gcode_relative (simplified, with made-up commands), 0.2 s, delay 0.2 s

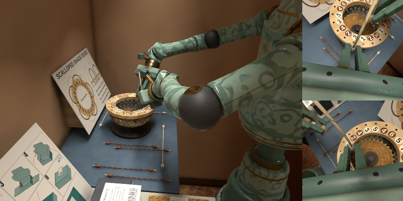R 567 -28 206, 17 70 -70, 97 -25 -1, 11. L 516 72 203, 55 -46 -70, -66 -75 -2, 11. Base. Camera 244 867 651, 26 -85 -46, -95 -30 3

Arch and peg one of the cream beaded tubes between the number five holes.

T1 G91 G1 X0.0 Y0.0 Z0.0 A0.0 B0.0 C0.0 S0.3
T2 G91 G1 X0.0 Y0.0 Z0.0 A0.0 B0.0 C0.0 S0.0
M100 (base) 19.6 -1.7 0.0
